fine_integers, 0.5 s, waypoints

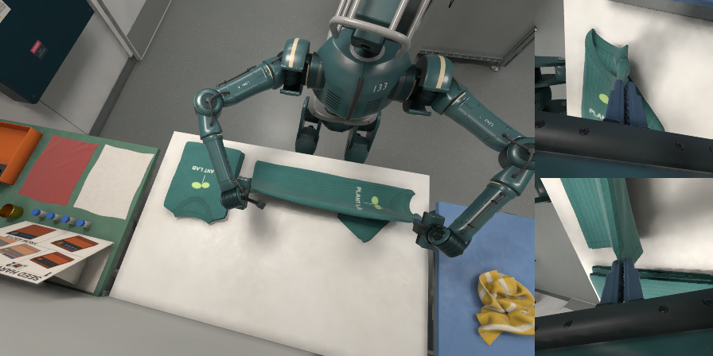R 427 -312 929, -46 0 -89, 89 0 -46, 4. L 420 321 929, -46 -1 -89, 89 0 -46, 3. Base. Camera 706 -107 1886, -33 -14 -93, -23 97 -6
42698,-31232,92896,-19561,-19609,4781,364,41969,32127,92887,-19566,-19600,4836,307,0,0,0

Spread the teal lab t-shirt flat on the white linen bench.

40039,-31246,96723,-19604,-19646,4715,122,39286,32181,96755,-19587,-19619,4843,73,-23,0,0
